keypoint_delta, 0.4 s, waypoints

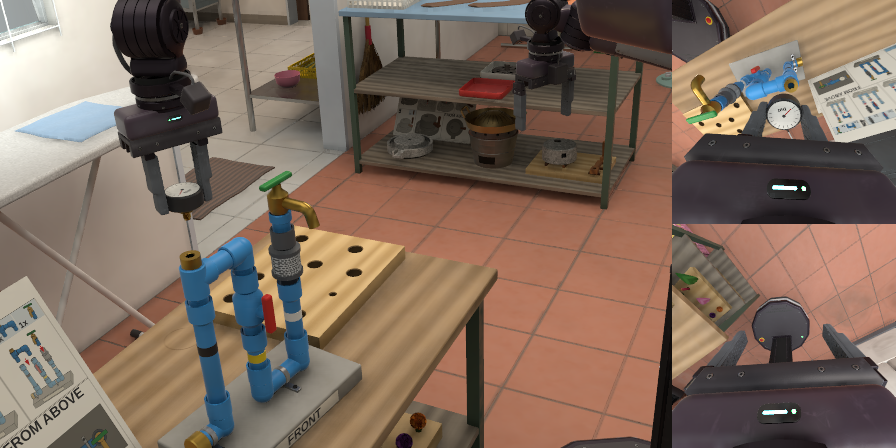R 366 574 1533, 0 100 0, 86 0 51, 110. L -221 401 895, 0 100 0, -85 1 -52, 46. Base. Camera 1588, -4 45 89, 100 8 0

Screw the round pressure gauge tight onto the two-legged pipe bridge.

R500500500 L499513479508499505490500495 B500500500
